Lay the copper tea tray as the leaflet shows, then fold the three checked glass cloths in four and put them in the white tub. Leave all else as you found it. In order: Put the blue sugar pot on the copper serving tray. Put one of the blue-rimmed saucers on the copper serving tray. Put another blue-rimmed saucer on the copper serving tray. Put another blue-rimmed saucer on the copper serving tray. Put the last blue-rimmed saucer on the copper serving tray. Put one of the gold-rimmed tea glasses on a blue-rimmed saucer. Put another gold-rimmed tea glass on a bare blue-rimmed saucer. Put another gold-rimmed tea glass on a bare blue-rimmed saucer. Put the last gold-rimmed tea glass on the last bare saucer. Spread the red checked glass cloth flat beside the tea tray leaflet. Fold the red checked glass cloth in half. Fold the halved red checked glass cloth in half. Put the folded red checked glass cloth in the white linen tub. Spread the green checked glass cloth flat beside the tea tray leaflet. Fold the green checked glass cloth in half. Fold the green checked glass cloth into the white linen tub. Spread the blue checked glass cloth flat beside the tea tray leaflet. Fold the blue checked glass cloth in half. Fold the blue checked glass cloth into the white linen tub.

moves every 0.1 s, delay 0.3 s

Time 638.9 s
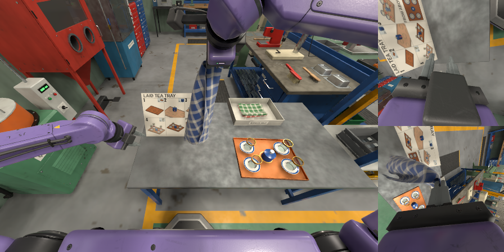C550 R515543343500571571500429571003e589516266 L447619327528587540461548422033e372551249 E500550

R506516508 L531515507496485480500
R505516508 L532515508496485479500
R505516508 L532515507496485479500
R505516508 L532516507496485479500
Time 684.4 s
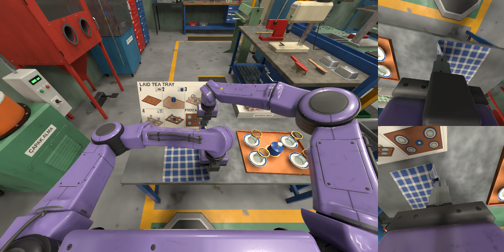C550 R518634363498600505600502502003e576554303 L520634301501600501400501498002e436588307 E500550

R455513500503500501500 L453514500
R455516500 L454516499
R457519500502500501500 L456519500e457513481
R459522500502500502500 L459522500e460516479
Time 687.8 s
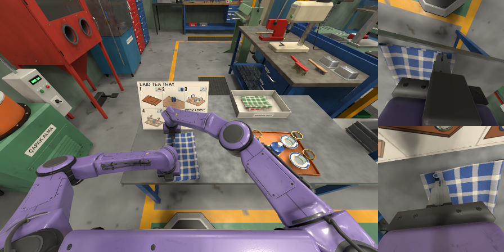C550 R474665363494599512600505506003e536582303 L478666302500600500400500494002e396606286 E500550

L500499500
R502497500 L502496500e501502500
R504493500 L504493500
R508486501500499500500 L509486500500499500500
R511480502 L513480501
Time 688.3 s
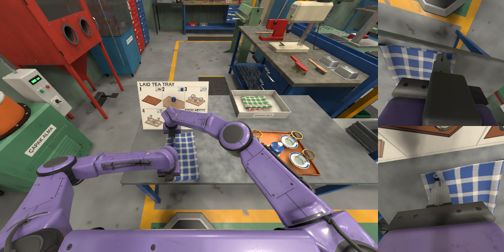C550 R474665363494599512600505506003e536582303 L478666302500600500400500493002e396606286 E500550

R515474501500498499500 L518473501500498500500
R519469502 L521469502e518486519
R522467501499498499500 L524466502e522485521
R525466502 L526466502e524484521
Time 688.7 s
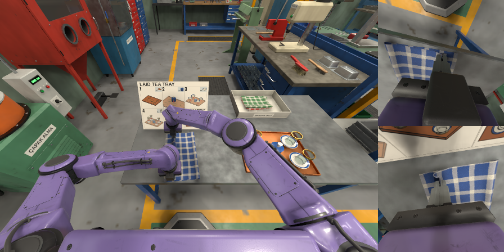C550 R476662363494599512600505507003e539579305 L480663302500600500400500493002e397606287 E500550

R527467502498499499500 L529467502500499500500e527483522
R529468503 L531468502e530482522
R530469503 L532470502
R531470503498500500500 L533471502
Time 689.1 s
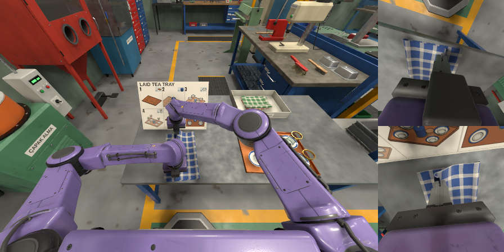C550 R481655364495599512600504508003e545571306 L485655302500600500400500492002e403601293 E500550

R533473502 L534473502
R534475502498500499500 L536475503e535483516
R536479503498500499500 L537479503e536487513
R537483503 L539482503e538490511
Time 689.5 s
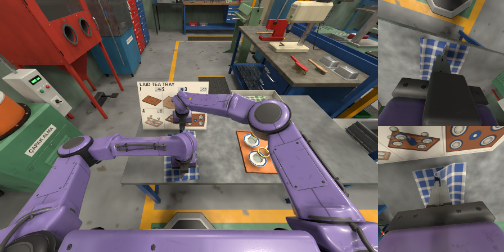C550 R490644365496599510600504509003e554564307 L496644303500600500400500491002e412596300 E500550

R536487503498500499500 L537486503
R533490503498500499500 L535490502
R527493502 L528493502
R520496502 L520495501
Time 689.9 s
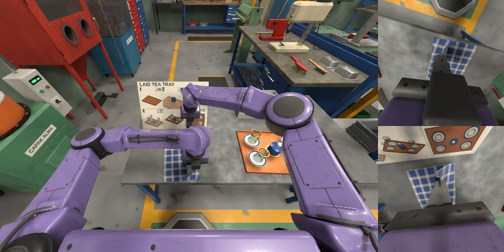C550 R501637366496600509600503509003e562559306 L506638304500600500400500491002e423591305 E500550

L512497501
hold
R502499500
hold
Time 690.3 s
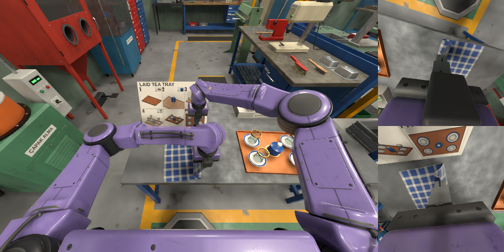C550 R509635366497600507600503509003e568557305 L515635305500600500400500491002e432588306 E500550

hold
hold
R500500500
hold
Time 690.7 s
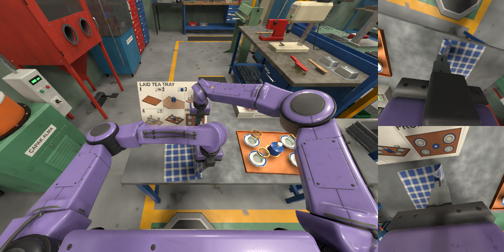C550 R511634367497600507600503509003e569556305 L517635305500600500400500491002e434588307 E500550

R499500500
R497501500 L497502499
R493503499 L493503499
R486505499 L486506498
R479508498501499500500 L479508498e480510496
R473511498 L473511498
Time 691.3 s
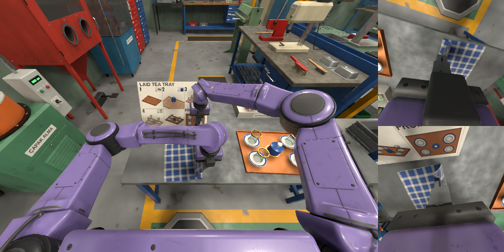C550 R511635367497600507600503509003e569556305 L517635305500600500400500491002e434588307 E500550

R468514497502500501500 L468514497
R466517497502500501500 L466517497
R466519497502500501500 L466520497
R467522497502500501500 L467522497e467517487
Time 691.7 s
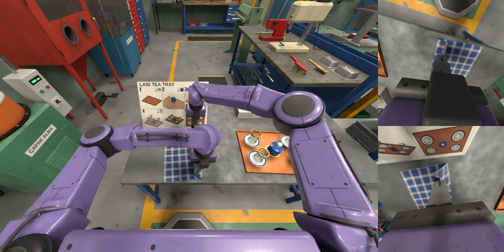C550 R505637366497600507600502509003e565558306 L511637305500600500400500491002e428590306 E500550

R468524497502500501500e473515501 L468524497
R469527497502500501500 L470526497
R470527497502500501500 L470527497
R471528497502500501500 L471529497
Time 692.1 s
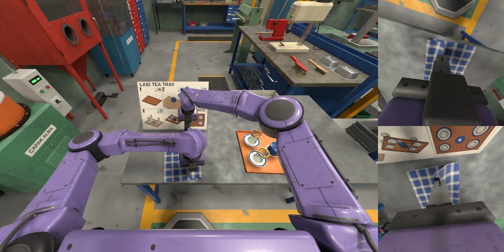C550 R495643365496600509600503509003e558562307 L501643304500600500400500491002e418594303 E500550

R472528497502500501500 L472529497e472518480
R473529497 L472529497e473519478
R473529498 L473529497
R475528498 L475527498
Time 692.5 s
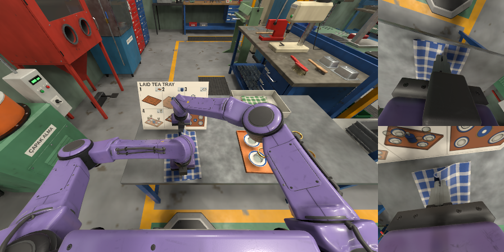C550 R486651364495599511599504509003e550568307 L492651303500600500400500491002e410599298 E500550

R477525498502500501500 L478525498
R483520498 L483520498
R488514499 L487514499
R493508500 L493509499
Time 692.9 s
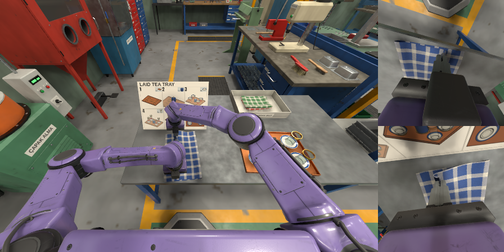C550 R478659364495599511599504509003e542575306 L484660302500600500400500491002e402604291 E500550

hold
hold
hold
hold
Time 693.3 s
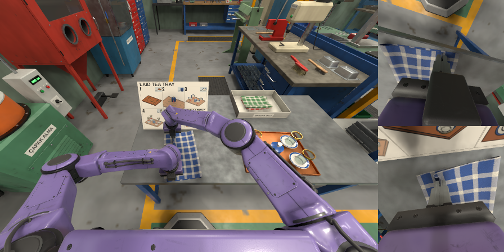C550 R475664363494599513599505509003e537580304 L480664302500600500400500491002e398606287 E500550

hold
R497502500500499502500 L498502500500498500500
R493503500500497503500 L497504500500497500500
R490505500500496505500 L496506500499496500500
R488506500500495505500 L495507500499495500500
R491507499 L496508500
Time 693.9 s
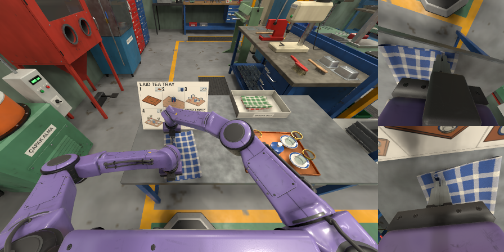C550 R474664363493599513599505510003e536581304 L480665302500600500400500490002e398606287 E500550

R494507499 L498507500
R497506500 L499506500
R499504500501500501500 L500504499e500505497
R501503500
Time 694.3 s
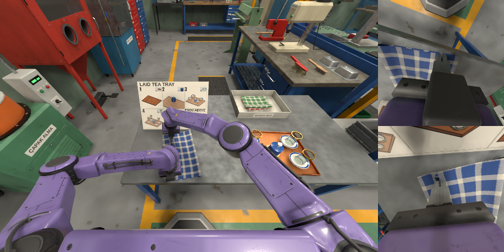C550 R471666363489599512599510514003e536583303 L479667302500600500401500486002e397607286 E500550

R503503499500501500500 L501503498500501500500
R506503498500502499500 L502503497500503500500
R510502497499504499500 L502503496500504500500
R513502496500504498500 L503503495500504500500
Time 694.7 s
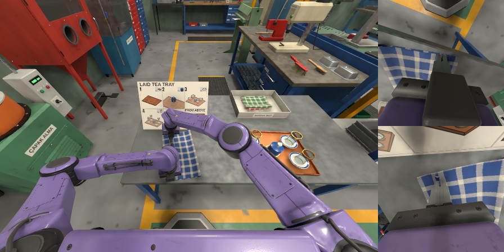C550 R470667363488598513598511514003e536584303 L479667302500600500401500486002e396607286 E500550

R514503496499505498500 L503503495500504500500
R514503496500505498500 L503503494500505500500
R514502496499505498500 L503503494499505500500
R514502496499505498500 L503503494499505500500
